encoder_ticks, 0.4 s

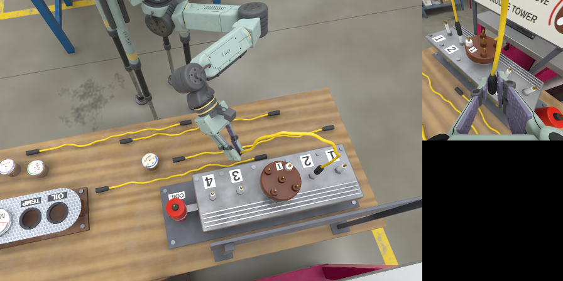R joints -37 106 70 105 117 93 -86, 833 -116 239, 75 10 -65, 27 -95 17, 17. Torso joints 567. Base. Camera 1036 -333 1022, -32 21 -92, 57 82 -1
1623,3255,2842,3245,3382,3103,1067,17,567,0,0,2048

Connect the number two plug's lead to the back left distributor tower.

1610,3270,2886,3120,3519,2956,1224,0,567,0,0,2048
